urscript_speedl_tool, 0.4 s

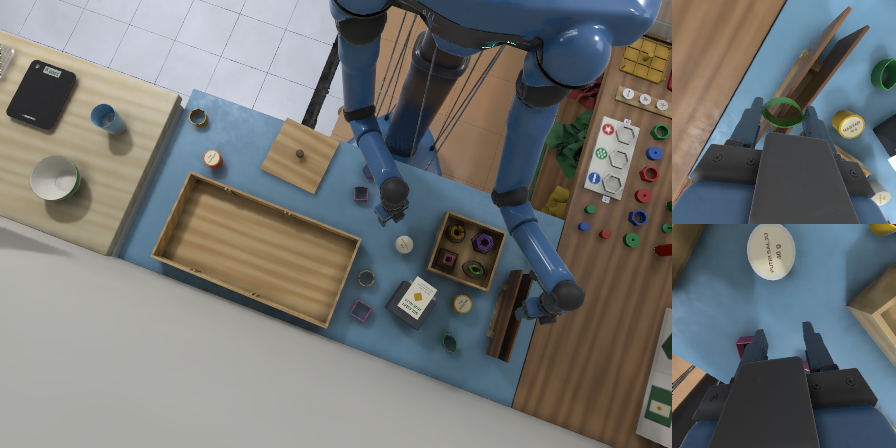R 179 1288 215, 7 99 -15, -84 -2 -54, 50. L 584 1232 -89, 2 96 -27, -100 0 -7, 56. Base. Camera 1371, 0 99 15, 100 0 0

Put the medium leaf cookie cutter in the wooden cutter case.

speedl(in_tool([-0.076, -0.164, 0.037, 0.01, 0.18, 0.17]), a=5) # right
rq_move(121) # right
speedl(in_tool([-0.193, 0.144, -0.020, -0.16, -0.01, 0.55]), a=5) # left
rq_move(130) # left
set_base([0.000, 0.000, 0.000])
